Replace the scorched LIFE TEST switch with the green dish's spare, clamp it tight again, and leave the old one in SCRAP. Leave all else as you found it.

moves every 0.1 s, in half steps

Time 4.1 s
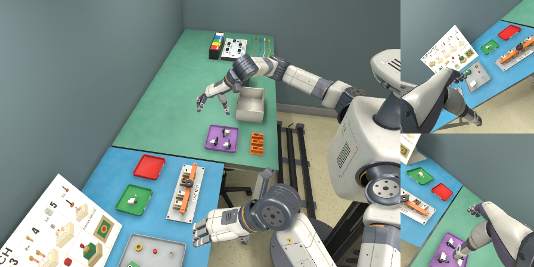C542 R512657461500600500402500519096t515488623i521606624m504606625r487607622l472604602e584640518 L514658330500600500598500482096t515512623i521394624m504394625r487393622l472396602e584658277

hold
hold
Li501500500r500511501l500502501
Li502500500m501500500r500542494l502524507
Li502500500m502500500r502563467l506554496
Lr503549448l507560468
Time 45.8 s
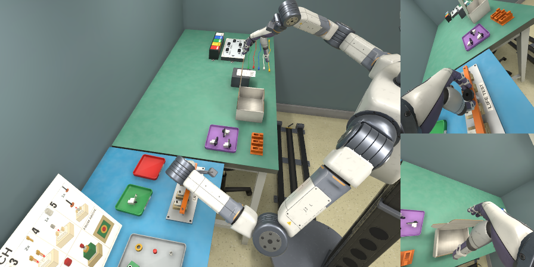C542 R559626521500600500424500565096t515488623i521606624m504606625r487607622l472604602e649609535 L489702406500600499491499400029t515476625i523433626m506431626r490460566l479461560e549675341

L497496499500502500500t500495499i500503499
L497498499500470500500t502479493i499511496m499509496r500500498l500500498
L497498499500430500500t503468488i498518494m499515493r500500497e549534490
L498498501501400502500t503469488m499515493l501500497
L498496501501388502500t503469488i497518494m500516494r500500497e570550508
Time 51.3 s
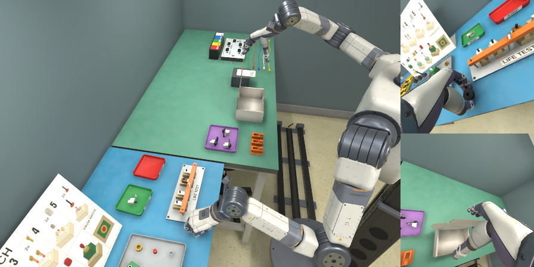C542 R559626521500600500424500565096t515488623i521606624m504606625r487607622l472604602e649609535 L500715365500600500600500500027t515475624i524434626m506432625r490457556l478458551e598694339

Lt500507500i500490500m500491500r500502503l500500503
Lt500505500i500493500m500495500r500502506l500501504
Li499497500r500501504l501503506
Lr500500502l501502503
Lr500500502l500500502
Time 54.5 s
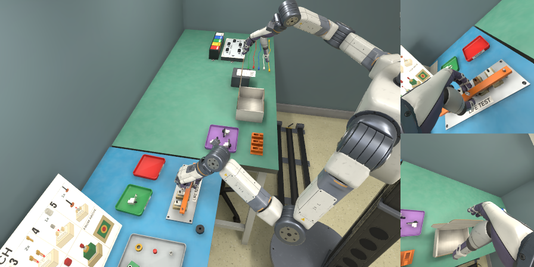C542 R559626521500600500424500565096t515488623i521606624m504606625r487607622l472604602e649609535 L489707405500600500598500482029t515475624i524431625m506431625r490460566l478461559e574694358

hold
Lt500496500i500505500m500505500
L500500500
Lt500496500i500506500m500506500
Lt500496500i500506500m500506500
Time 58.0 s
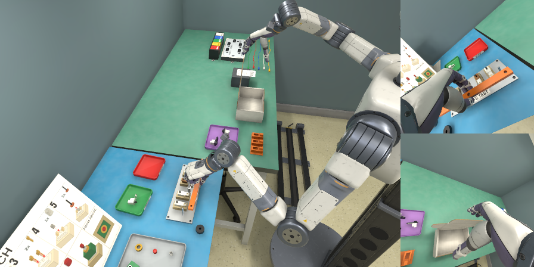C542 R559626521500600500424500565096t515488623i521606624m504606625r487607622l472604602e649609535 L499700403501600500599499483013t515468624i524440626m506440626r489458556l478458551e577695356

L552548491
L530562494
L516562497501500497500
L506550500
L502536499500500500500t501488496i499506498m500506497r500499500
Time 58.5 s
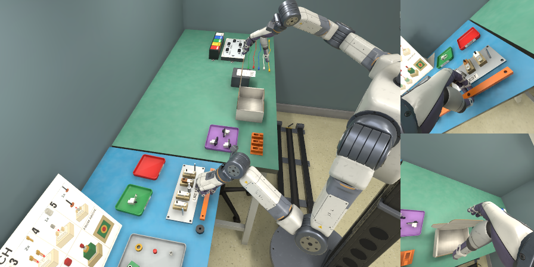C542 R559626521500600500424500565096t515488623i521606624m504606625r487607622l472604602e649609535 L507713402503600501599497483013t515468624i524440626m506440626r489458556l478458551e590697352

L500518500t500496499i500502499m500502499r500499500
Lt500501500i500499500m500499500r500501500
L500500500t500503500i500497500m500497500r500501500
Lt500504500i500495500m500495500
Lt500507500i500491500m500491500r500501504l500502504
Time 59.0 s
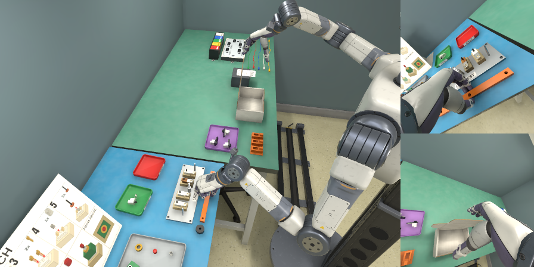C542 R559626521500600500424500565096t515488623i521606624m504606625r487607622l472604602e649609535 L507716402502600501599498483020t515472624i524437626m506437626r490458556l478458551e592697352

Lt500504500m500493500l500501503
Li499496500m500496500r500501507l501502506
Ll501500503
Lr500500504l500500503
Lr500500502l500500502
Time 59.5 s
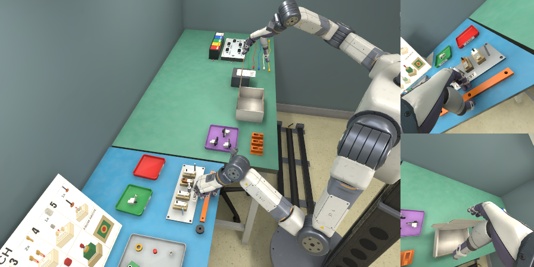C542 R559626521500600500424500565096t515488623i521606624m504606625r487607622l472604602e649609535 L507716402502600501599498483031t515476624i523430626m506431625r490460564l478460557e592697352

Lr500500502
hold
Ll501500501
hold
L500498500
L500482500
L498462501500498500500t500499500i500501500m500501500
L493448504500484500500t501494499i500503499m500503499r500500499
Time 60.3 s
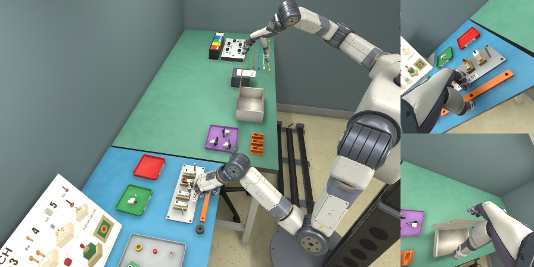C542 R559626521500600500424500565096t515488623i521606624m504606625r487607622l472604602e649609535 L507713402502600501599498483031t515476624i523430626m506430625r490460566l479460559e590697352

L487442511500468500500t500499500i500501500m500501500r500501500e460500543
L477452518498450501500t501494499i500503499m500503499r500500499e444494546
L469464521498434501500t500501500i500499500m500499500r500500501e438490561
L465470522499424503500i501500500m500500501e432484567
L466474524499424503500i500499501m500500501e437480576
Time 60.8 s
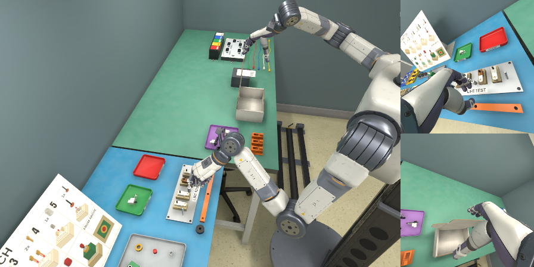C542 R559626521500600500424500565096t515488623i521606624m504606625r487607622l472604602e649609535 L500700406501600501595499532026t515473624i524432625m506432625r490460566l479460559e576695366

L461482522498424501500e445474586
L457492523498424501500e455470598
L454502520498424501500e467466608
L454508520500426500500e477458618
L458510519500432500500e478450609
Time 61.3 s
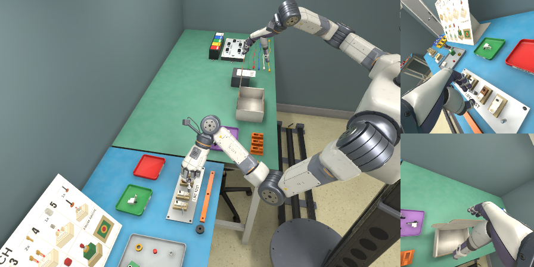C542 R559626521500600500424500565096t515488623i521606624m504606625r487607622l472604602e649609535 L489699412500600500552500585026t515474624i523432626m506433626r490460566l479460559e565687393

L463510517500440500500e475446589
L472508512500456500500e476454561
L480506509500470500500e481466538
L491502503498484501500
hold
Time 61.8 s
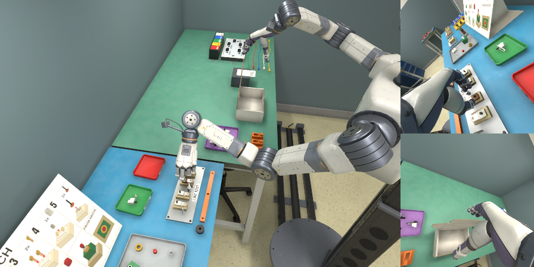C542 R559626521500600500424500565096t515488623i521606624m504606625r487607622l472604602e649609535 L482700415500600500518500598026t515474624i523432626m506433626r490460566l479460559e560677408

L500500500
hold
hold
L501522497e502510489
L504542499e505516477
L504550499502500499500
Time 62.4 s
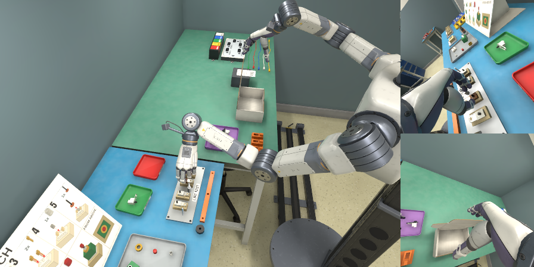C542 R559626521500600500424500565096t515488623i521606624m504606625r487607622l472604602e649609535 L483705414500600499518501598026t515474624i523432626m506433626r490460566l479460559e560678406

L502540499
L502524499
hold
L500500500
L500500500t500496501i500506500m500506500
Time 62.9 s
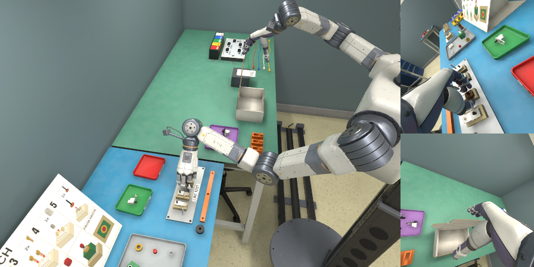C542 R559626521500600500424500565096t515488623i521606624m504606625r487607622l472604602e649609535 L483710414500600501518499598026t515474624i523432626m506433626r490460566l479460559e561679405

hold
Lt500496500i500507499m500506499
Lt500494500i500507500m500506500
Li500506500m500501500
Lt500499500i500501500m500502499
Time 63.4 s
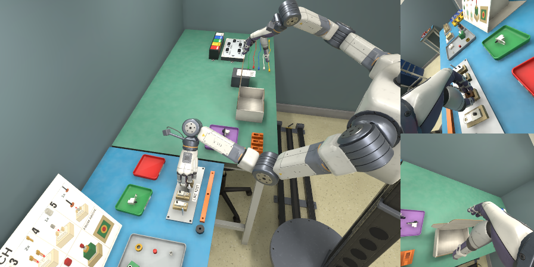C542 R559626520500600500424500565096t515488623i521606624m504606625r487607622l472604602e649609535 L483710414500600500518500598014t515468625i524441626m506438626r490460566l479460559e561679404

Lt500495498i499502498m500504498r500500498
Lt501493497i499504498m500506497r500500497l500500497
L501500502m500505498r500500497
L501490502r500500497
L501478502t500495499m499505498r500500497l501499498
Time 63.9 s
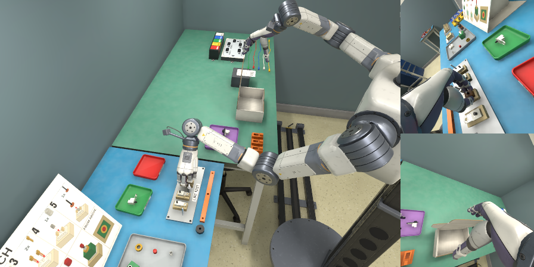C542 R559626521500600500424500565096t515488623i521606624m504606625r487607622l472604602e649609535 L483709414500600501518499598011t515466624i524441626m507440625r490460563l479460556e561679405

L499466503r500500497l501499498
L500464500r500500497l500499498
L499476498
Lr500499498l500500498
hold
hold
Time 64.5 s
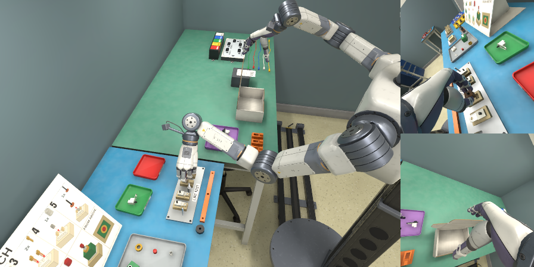C542 R559626521500600500424500565096t515488623i521606624m504606625r487607622l472604602e649609535 L483703414500600501518499598011t515467624i523441625m506440625r490459559l479459553e560678405

Lm500502500r500499499
hold
hold
L480494505501502502500
L461488511501506504500
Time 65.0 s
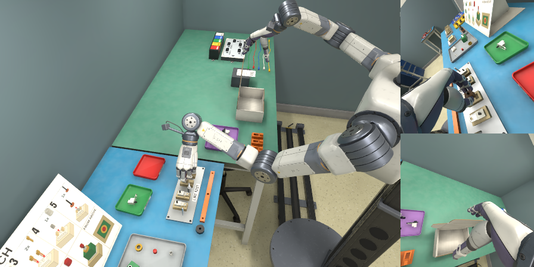C542 R559626521500600500424500565096t515488623i521606624m504606625r487607622l472604602e649609535 L482703415500600501518499598011t515467624i523441625m506440626r490458558l479459552e559677405

L446486521506518513500
L440494529514532523500
L436498536520544533500
L436502541521550537500e513530464
L434504541522552539500e501532434
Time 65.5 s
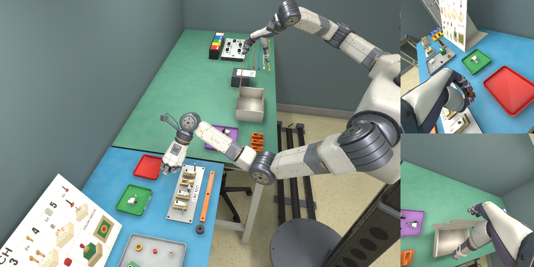C542 R559626521500600500424500565096t515488623i521606624m504606625r487607622l472604602e649609535 L465701423481597516547495588011t515467624i523441625m506440626r490458558l479459552e558678402

L433504540524552538500e484528410
L437506538523550537500e479520406
L444506534522546533500e482512422
L458504527517536526500
L472502518510526518500
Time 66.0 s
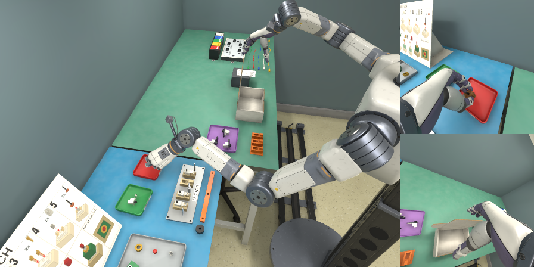C542 R559626520500600500424500565096t515488623i521606624m504606625r487607622l472604602e649609535 L449702433466584543579500561011t515467624i523441625m506440626r490458558l479459552e553682383

L487500511506512511500
L495500504503504503500
hold
hold
hold
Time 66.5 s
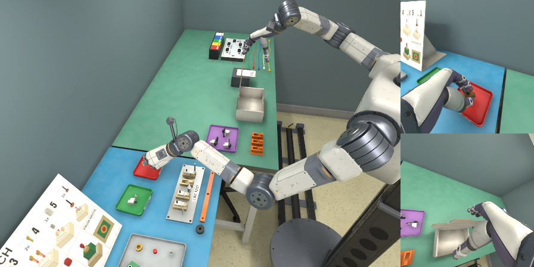C542 R559626521500600500424500565096t515488623i521606624m504606625r487607622l472604602e649609535 L447702435466581547582502557011t515467624i523441625m506440626r490458558l479459552e553682382

L494514502
L489528504
L489538504
L492538503
L496534501
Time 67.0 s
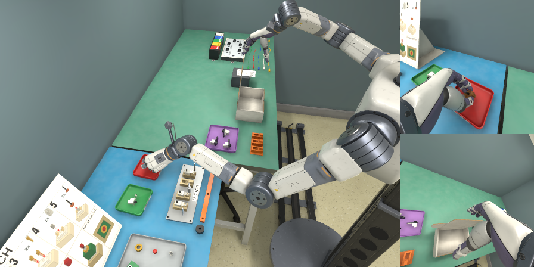C542 R559626521500600500424500565096t515488623i521606624m504606625r487607622l472604602e649609535 L445709435466582547582502557011t515467624i523441625m506440626r490458558l479459552e553682383

L500526500t500496499i500503499m500502499
L499516498t500499500i500501500m500501500
Lt500501500i500499500m500499500
Lt500503500i500497500m500496500
L500498500t500505500i500495500m500495500
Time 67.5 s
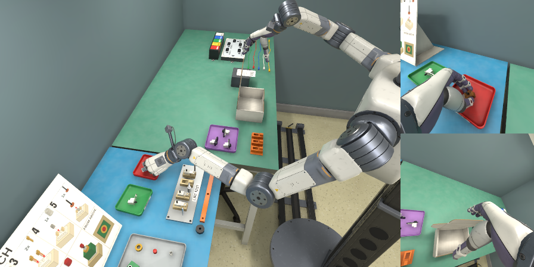C542 R559626521500600500424500565096t515488623i521606624m504606625r487607622l472604602e649609535 L445713435466581547582502557015t514469624i524440625m506439626r490458558l479459552e553682383

Lt500510500i500489500m500490500r500500502l500501502
Lt501507500i500491500
Lr500501506l500501505
hold
Lm500500499r500501505l501500504
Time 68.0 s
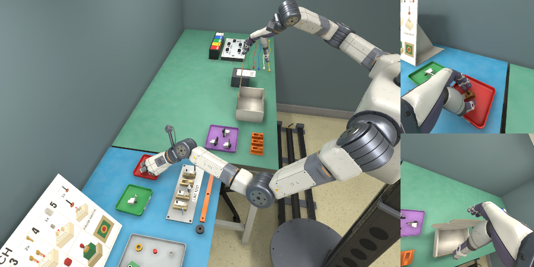C542 R559626521500600500424500565096t515488623i521606624m504606625r487607622l472604602e649609535 L445712435466581547582502557033t515477624i524429626m506429626r490459563l478461557e553682383

L500498500r500500502
L501484497r500500502
L503468495
L500454487
L497446480
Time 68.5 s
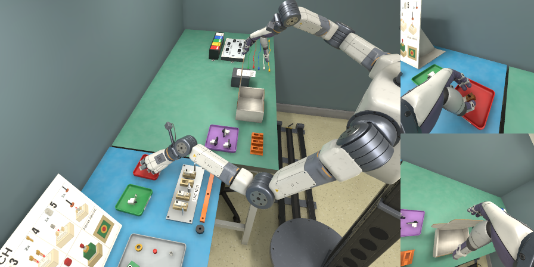C542 R559626521500600500424500565096t515488623i521606624m504606625r487607622l472604602e649609535 L445707434466581547582502557033t515477624i524429626m506429625r490460566l479461559e553682382

L495450479
L494466483e488494483
L494482489e491496486
L497494497e496498495
hold
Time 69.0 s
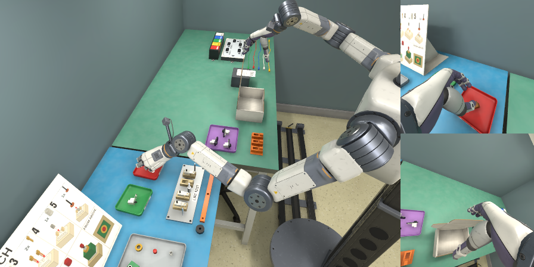C542 R559626521500600500424500565096t515488623i521606624m504606625r487607622l472604602e649609535 L444699430466581547582502557033t515477624i524429626m506429625r490460566l479461559e551681379

hold
hold
Lt500504501i500495501m500504498
Lt499514502i497483502m499516487
Lt500526501i496473500m499524471
Lt500529498i494473497m500521457
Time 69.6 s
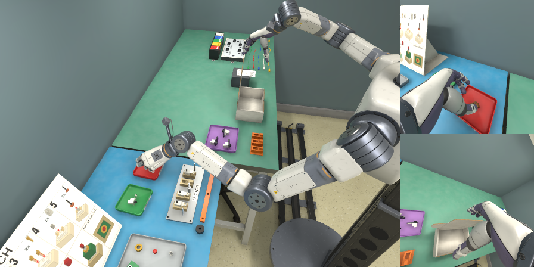C542 R559626521500600500424500565096t515488623i521606624m504606625r487607622l472604602e649609535 L444699430466581547582502557048t515492626i521411627m505447609r490460566l479461559e551681379

Lt501520496i494483496m501511469
Lm501503485
Lt500504499m501500494
Lm500499496
Lm500499497
